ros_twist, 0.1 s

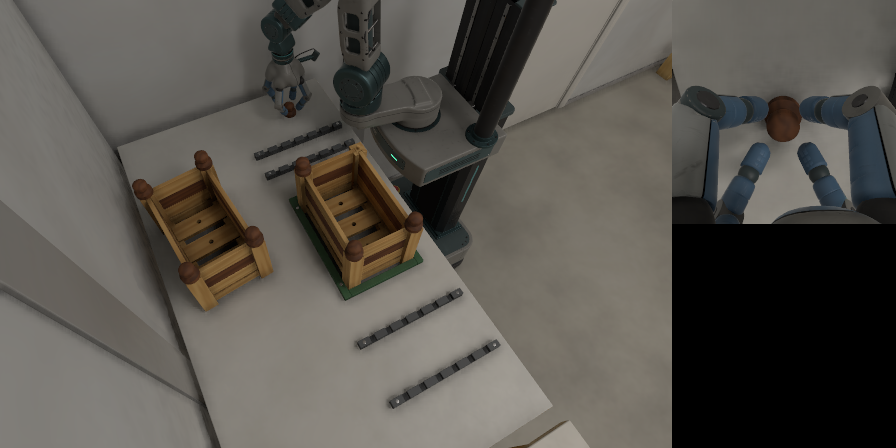R 356 -227 45, 0 1 -100, 71 71 0, 46, tips 0 -32 157, 32 0 157, 0 32 157, -33 0 157. Base. Camera 683 710 979, -24 -45 -86, -89 46 1

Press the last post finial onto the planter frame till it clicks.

twist: {linear: {x: 0.002, y: 0.000, z: -0.059}, angular: {x: 0.00, y: 0.00, z: 0.00}}
gripper: {position: 0.046}
thumb: {thumb_x: 0.000, thumb_y: 0.000, thumb_z: 0.000}
index: {index_x: 0.000, index_y: 0.000, index_z: 0.000}
middle: {middle_x: 0.000, middle_y: 0.000, middle_z: 0.000}
ring: {ring_x: 0.000, ring_y: 0.000, ring_z: 0.000}
cmd_vel: {linear: {x: 0.000, y: 0.000}, angular: {z: 0.00}}
